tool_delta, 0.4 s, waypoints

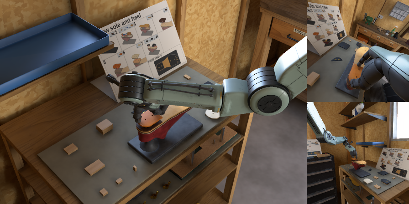R -17 833 899, -18 97 19, 72 0 69, 35, tips 19 20 149, 20 93 150, 8 54 76, -13 51 67. Camera 1808, 0 66 75, 100 -1 0

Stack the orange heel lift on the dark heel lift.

R497500513500501500484t500511498i501489498m500500500r500499501
